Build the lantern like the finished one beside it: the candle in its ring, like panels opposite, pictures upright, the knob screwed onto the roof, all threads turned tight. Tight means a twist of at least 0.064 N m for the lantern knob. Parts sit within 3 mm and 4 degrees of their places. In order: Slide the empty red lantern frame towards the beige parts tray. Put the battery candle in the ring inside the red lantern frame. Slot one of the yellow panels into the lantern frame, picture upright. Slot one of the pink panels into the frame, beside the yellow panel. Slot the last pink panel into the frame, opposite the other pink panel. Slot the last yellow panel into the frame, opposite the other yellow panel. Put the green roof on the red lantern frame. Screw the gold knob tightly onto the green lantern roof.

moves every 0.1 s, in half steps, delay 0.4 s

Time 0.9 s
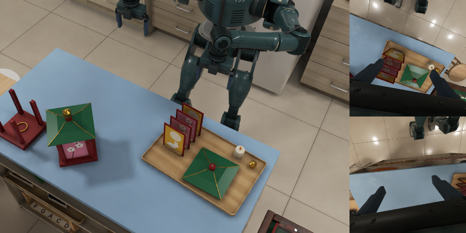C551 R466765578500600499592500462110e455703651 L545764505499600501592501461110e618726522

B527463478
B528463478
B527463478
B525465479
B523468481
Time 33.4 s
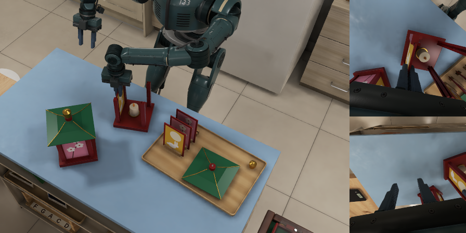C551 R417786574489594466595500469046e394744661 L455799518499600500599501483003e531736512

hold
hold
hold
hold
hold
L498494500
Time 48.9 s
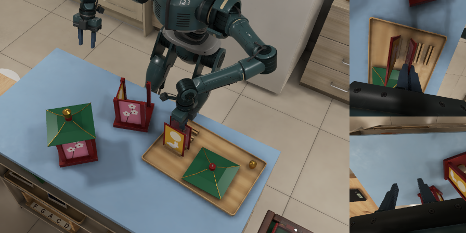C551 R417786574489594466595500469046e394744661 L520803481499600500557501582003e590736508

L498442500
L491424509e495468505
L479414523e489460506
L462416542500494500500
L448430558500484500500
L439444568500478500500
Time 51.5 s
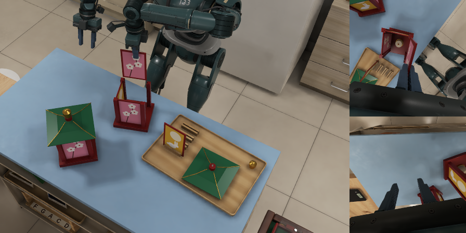C551 R417786574489594466595500469046e394744661 L474758532500600500517500599003e548706517

L500520502
L500518500
L500516500
L500510500
hold
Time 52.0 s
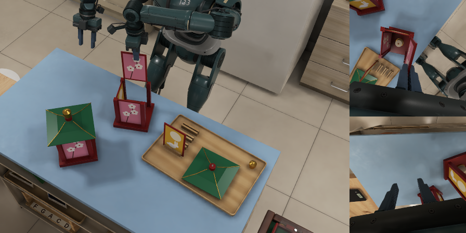C551 R417786574489594466595500469046e394744661 L474761532501600499517500599003e548707517

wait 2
L500510500
L500524500
L500548500
L502568500e495520491
L500582500
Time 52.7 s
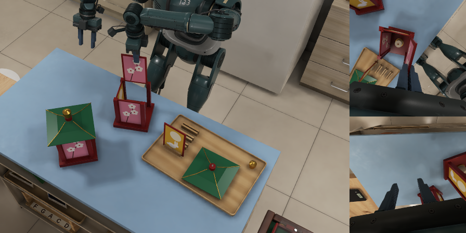C551 R417786574489594466595500469046e394744661 L474764532501600499517501599003e548708516

L500588500
L500588500
L500584502
L502568502
L502550502
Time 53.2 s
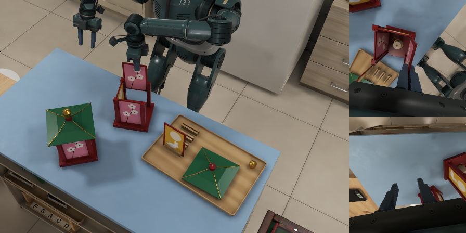C551 R417786574489594466595500469046e394744661 L474777532501600499516501599003e547712514

L500534502
L500524502
L500512502
hold
hold
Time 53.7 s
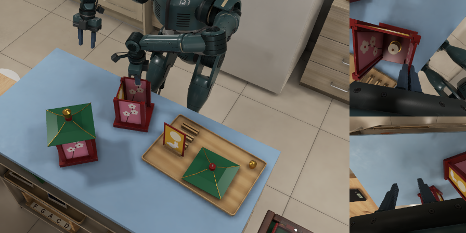C551 R417786574489594466595500469046e394744661 L474797532501600499516501599003e543721511

L500504502502500500519
hold
hold
hold
L500496498
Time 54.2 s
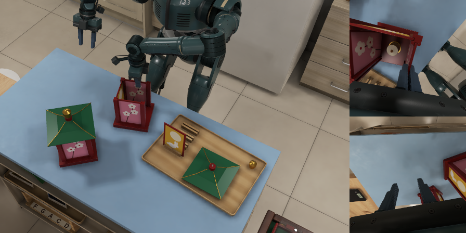C551 R417786574489594466595500469046e394744661 L474799532500600499516501599003e543722511

L500488498
L500478500
L500460500
L502446498e510468511
L508442485498502500500e521468507
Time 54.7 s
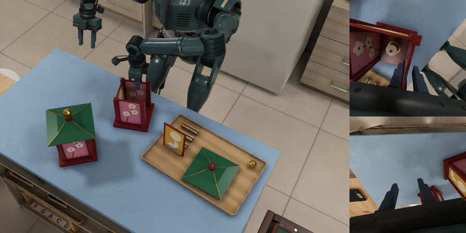C551 R417786574489594466595500469046e394744661 L474800532501600500516500599022e543722510

L520450469500504498500
L535470446500510500500
L548486426500516500500
L557496417500520500500
L558496413500520500500
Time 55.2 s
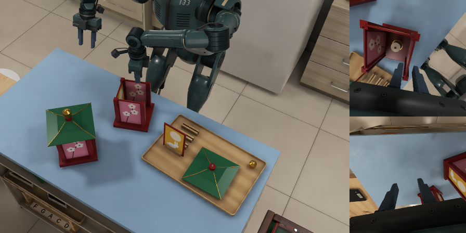C551 R417786574489594466595500469046e394744661 L476788530500600499517501598022e546717512

L558498413500518500500
L558498413500518500500
L556496413500518500500e552512496
L556496413500518498500e546510499
L556496413500518498500e540512500
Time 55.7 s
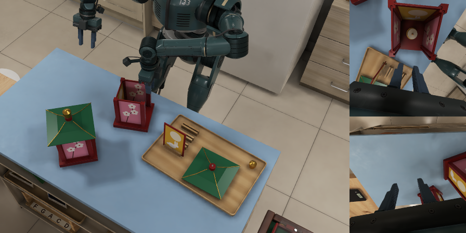C551 R417786574489594466595500469046e394744661 L489784510500600500532501595022e562719508

L558498413500520500500
L556496415500520500500
L550498424498518500500
L536512442498512500500
L525528462500508500500
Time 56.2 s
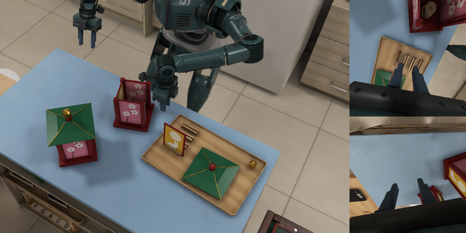C551 R417786574489594466595500469046e394744661 L504783488500600500547500588022e576724507

L514532482
L505524493
L498514500
hold
hold
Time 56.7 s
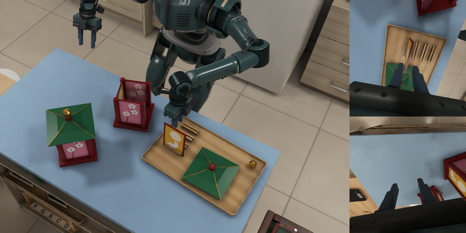C551 R417786574489594466595500469046e394744661 L514787472499600500557500582022e582728507

hold
L500508500
L500518500
L500536500
L500546500500498500500
L500546500
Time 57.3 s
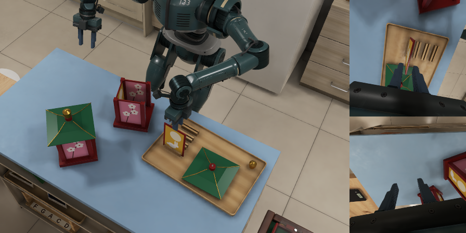C551 R417786574489594466595500469046e394744661 L514789472499600500557500582022e582730507

L500536500e493506497
L500528500
L500520500
hold
L500504500
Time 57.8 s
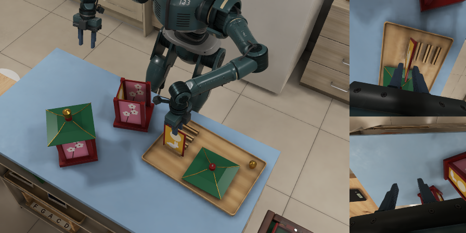C551 R417786574489594466595500469046e394744661 L514798472499600500556500583022e582733506

hold
hold
L500500500500500500478
hold
hold
hold
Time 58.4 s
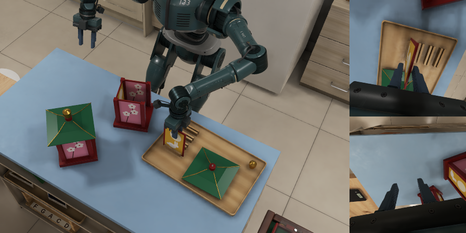C551 R417786574489594466595500469046e394744661 L514802472499600500556500583022e581734505

hold
hold
L500494500
L500484500
L500466500
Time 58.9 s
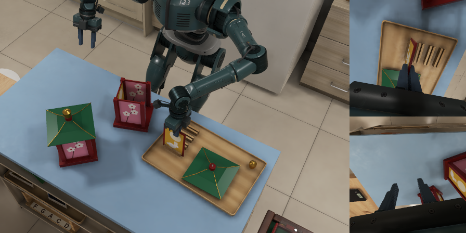C551 R417786574489594466595500469046e394744661 L514802472499600500556501583003e581734505

L498446500
L495426505
L490410514
L483406523500504500500
L474416532500510500500
L473436534500518500500
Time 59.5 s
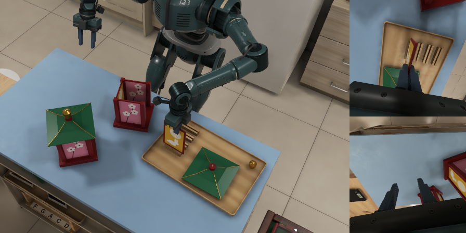C551 R417786574489594466595500469046e394744661 L514796472499600500556501583003e581732506

L476456530500528500500e487476506
L480470527502536500500e484480504
L478474528502538498500
L473474534500538498500
L468472541500538500500
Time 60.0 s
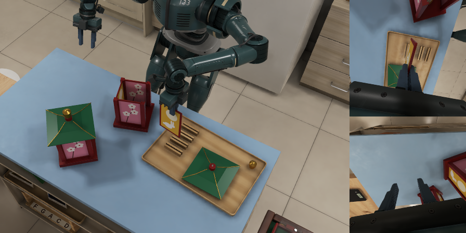C551 R417786574489594466595500469046e394744661 L509775478499600500562501578003e579724508

L466472545500538500500
L464472546500536500500
L463472548500536500500
L463472548500538500500
L465472548500538500500
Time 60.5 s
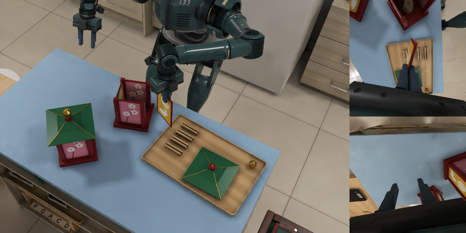C551 R417786574489594466595500469046e394744661 L503767487500600500584500554003e575719509

L465472548502538500500
L463470548502538500500
L462472546500536500500e465480511
L468476541500534500500
L476482532500532500500
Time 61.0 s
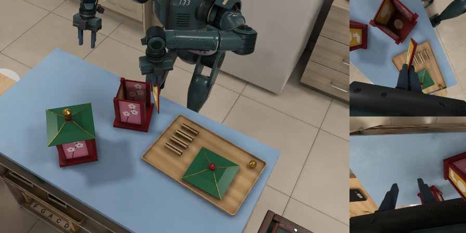C551 R417786574489594466595500469046e394744661 L493760499500600500597500522003e567716510

L483496523500526502500
L485512520500514502500
L488524516500506500500
L493526509
L498520502
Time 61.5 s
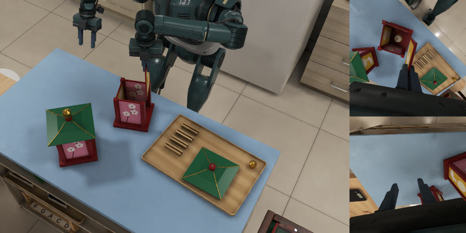C551 R417786574489594466595500469046e394744661 L485753510500600500600500490003e559712512

L500510500
hold
L500500500
hold
L502504500
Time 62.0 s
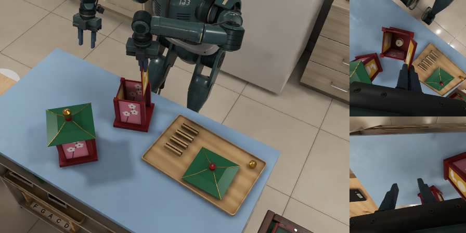C551 R417786574489594466595500469046e394744661 L482758513500600500599500483003e557714511

L502510500
L500516500
L500520500
L500520500
L500518500
L500512500
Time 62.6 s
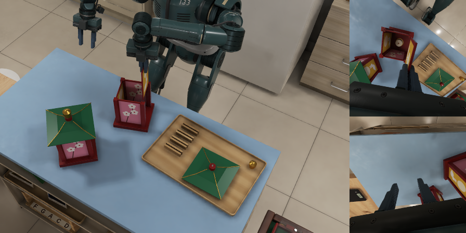C551 R417786574489594466595500469046e394744661 L482759513500600500599500483003e557715511

L500506500
hold
hold
L500510500
L500524500
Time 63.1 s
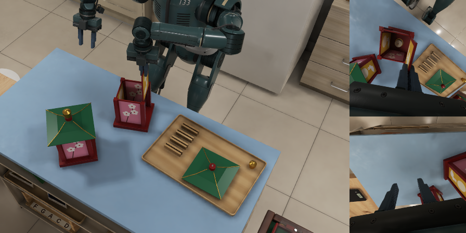C551 R417786574489594466595500469046e394744661 L482764513500600500599500483003e557717510

L500548500e503516493
L500568500e503522492
L502582500e502532488
L502588500e500534488
L500588502
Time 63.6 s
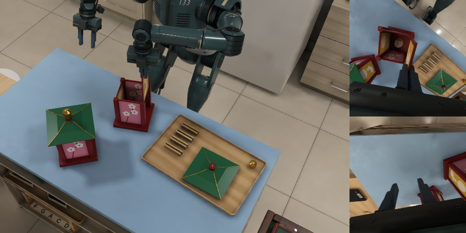C551 R417786574489594466595500469046e394744661 L482767513500600500599500483003e558718509

L500584502
L500568500
L500550500
L500532500
L500522502
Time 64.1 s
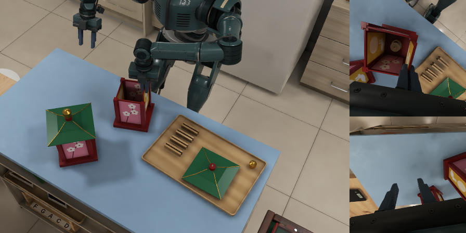C551 R417786574489594466595500469046e394744661 L482789513500600500599500484003e557725506

L500512500
hold
hold
hold
L500506502500500500540
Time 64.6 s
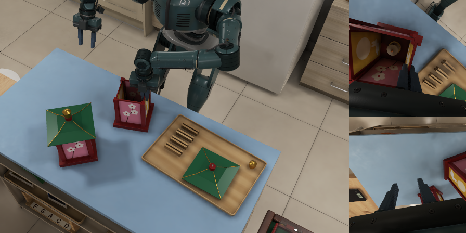C551 R417786574489594466595500469046e394744661 L482799513500600500599500484003e556731505

hold
L500502500
hold
hold
hold
hold
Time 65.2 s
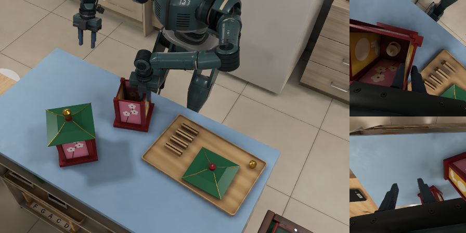C551 R417786574489594466595500469046e394744661 L482800513500600500599500484021e556732505

hold
L500494500
L500484500
L500466500
L502446498
L507442491500498500500
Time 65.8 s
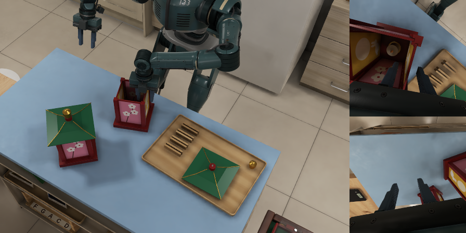C551 R417786574489594466595500469046e394744661 L482800513500600500599500484043e556732505

L517454481500496500500
L534474467500488500500e538486500
L551494448500476500500e554496498
L565508436500468500500e564506497
L574516427500466500500e570514498
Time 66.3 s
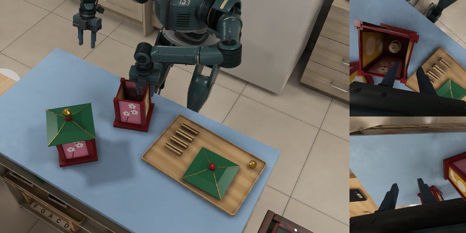C551 R417786574489594466595500469046e394744661 L483790513499600500599500484043e558728506

L578516422500466500500e571514502
L578516422500466500500
L578514422500466500500
L578514422500466500500
L578516422500466498500
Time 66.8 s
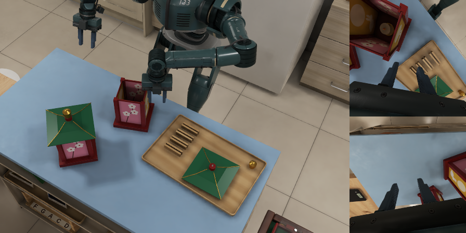C551 R417786574489594466595500469046e394744661 L496788499499600500600501505043e572727506

L578516424500468498500
L578514422500468500500
L578514422500466500500e527506508
L578516422500466500500
L576514422498466500500
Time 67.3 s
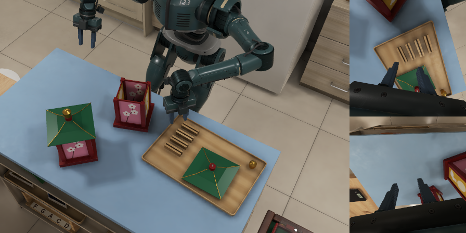C551 R417786574489594466595500469046e394744661 L517792479499600500594501535043e587732507

L570516429498466498500
L560522441500468498500
L546534455500476500500
L532552467
L519556481
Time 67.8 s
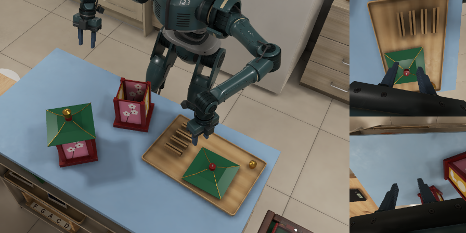C551 R417786574489594466595500469046e394744661 L537796459498600500579501562043e594736509

L509544491
L502524498
L500510500
hold
hold
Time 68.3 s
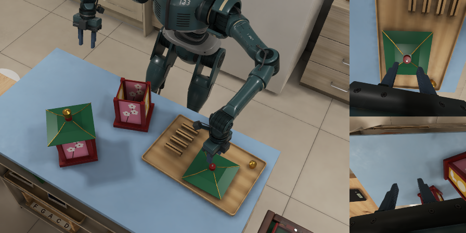C551 R417786574489594466595500469046e394744661 L549806448498600500567501574043e594741508

hold
L498508500
L498518500
L498534498
L500544498
L500542500
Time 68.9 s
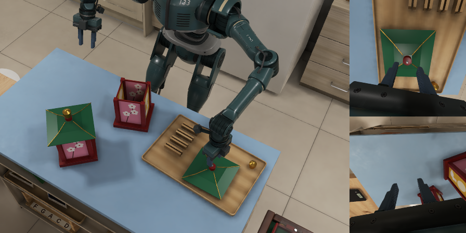C551 R417786574489594466595500469046e394744661 L549810448499600500567501574043e593742508

L500534500
L500526500
L500520500
L500510500
hold
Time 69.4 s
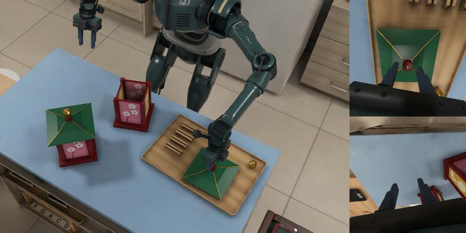C551 R417786574489594466595500469046e394744661 L549818447499600500567501574043e592745507

hold
L500500500500500500460
L500500500500500500460
L500500500500500500460
L500500500500500500466
hold
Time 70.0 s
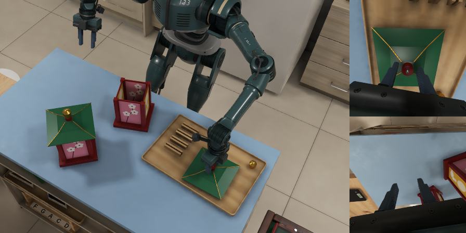C551 R417786574489594466595500469046e394744661 L549822447499600500567501574043e591747507

hold
L500498500
L500488500
L498474500
L496448503e504474501
L495424505
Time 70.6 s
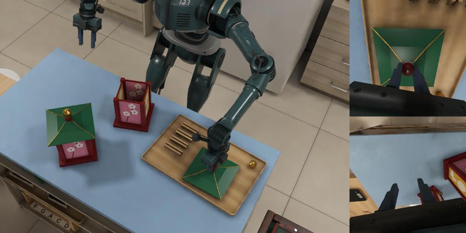C551 R417786574489594466595500469046e394744661 L549822447499600500567501574025e591747507

L486406512
L475400522
L461404534500498500500
L448414546500496500500
L436430558500492500500
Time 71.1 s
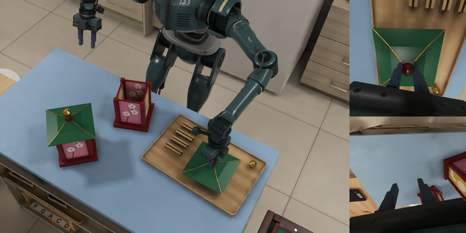C551 R417786574489594466595500469046e394744661 L548810448499600500567501574025e593742508

L427444565500486500500e482466501
L421460570500484500500e473466498
L420468572500486500500
L418474575502488500500
L418474575502488500500
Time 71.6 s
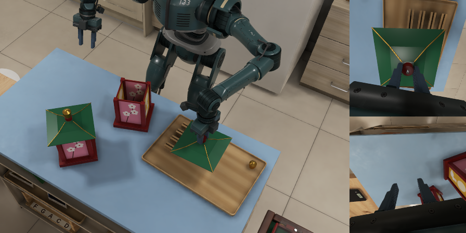C551 R417786574489594466595500469046e394744661 L535788459499600499564501577025e593734509

L418474575500490500500
L418474575500490502500
L418474575500488502500e443470500
L418474575500488500500e436468503
L418474575500490500500e432470506
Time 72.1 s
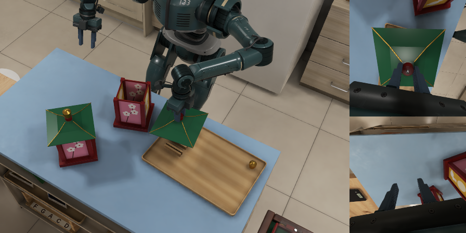C551 R417786574489594466595500469046e394744661 L514780478500600500554500584025e585727508

L420474574500490500500e428474508
L420474572500488502500e427474513
L420476572500488502500e424476517
L422480572500488500500e422480521
L427490567500488500500e427486523
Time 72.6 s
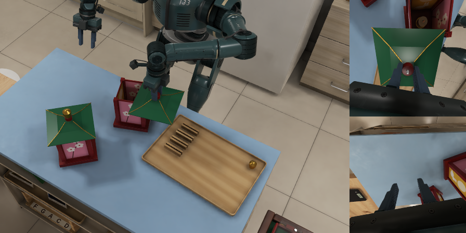C551 R417786574489594466595500469046e394744661 L492774498500600500546500589025e569720508

L445516551e443500514
L466542531e464512503
L486548514e483516496
L495534505
L500516500
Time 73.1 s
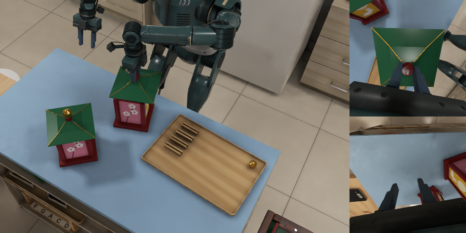C551 R417786574489594466595500469046e394744661 L472770516500600500536500593025e549714512

hold
hold
hold
L500506500
L500514498
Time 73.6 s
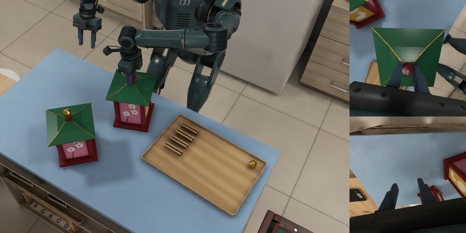C551 R417786574489594466595500469046e394744661 L469779519500600500536500593025e544717512

L500518498
L500518500
L500518502
L500516500
L500510500
hold
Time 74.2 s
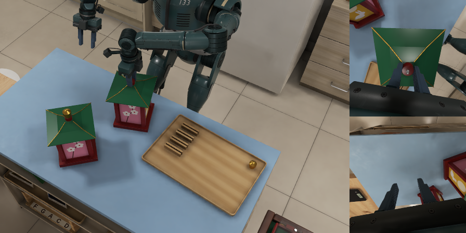C551 R417786574489594466595500469046e394744661 L469781518500600500536500593025e544718512

hold
L500506500500500500521
hold
hold
hold
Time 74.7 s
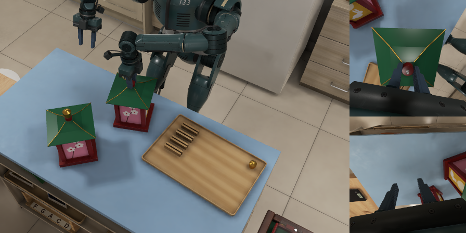C551 R417786574489594466595500469046e394744661 L469784518500600500536500593025e544720511

hold
hold
L500494500
L500484500
L500464500
L500446498
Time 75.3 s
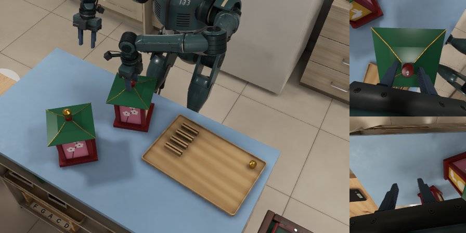C551 R417786574489594466595500469046e394744661 L469784519500600500536500593046e544720511

L509442495500498500500
L523456489500496500500
L543482478500488500500
L562506467500478500500
L577522458502472500500e577504485
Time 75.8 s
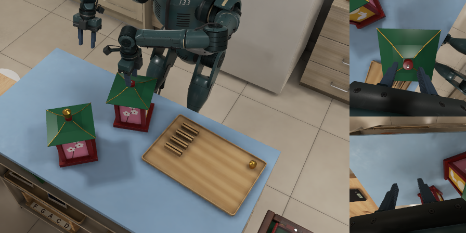C551 R417786574489594466595500469046e394744661 L469776518500600500536500593046e544717512

L588526453502470500500e587506487
L594528450500468500500
L596530452500468500500
L596530452500468500500
L596530450500468500500
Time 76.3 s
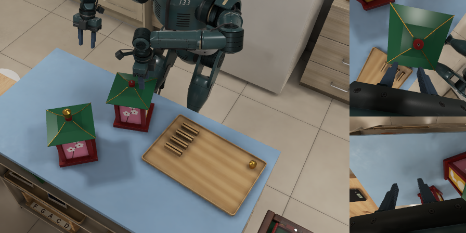C551 R417786574489594466595500469046e394744661 L484775511499600500520500598046e557716510

L596530450500468498500
L596530450500470498500e581524514
L596530450500470500500e578524519
L594528450500470500500
L594530450500468500500
